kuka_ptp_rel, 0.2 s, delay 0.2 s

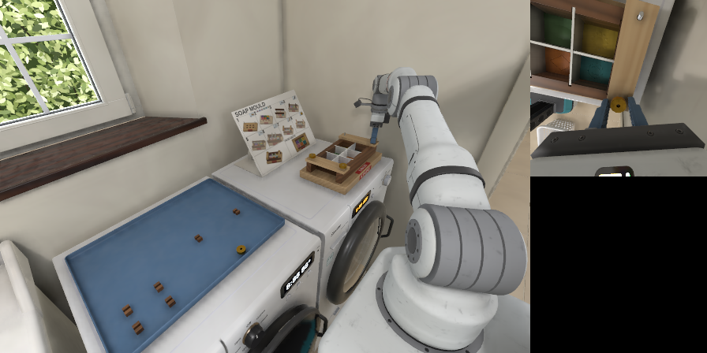R joints 60 69 35 0 77 -79, 440 -648 959, 0 2 -100, 33 -94 -2, 33. Torso joints 559. Base. Camera 78 351 1424, 61 -57 -54, -71 -70 -7

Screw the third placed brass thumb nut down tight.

PTP_REL {A1 -0.07, A2 -0.13, A3 0.19, A4 -0.18, A5 0.01, A6 -0.83}
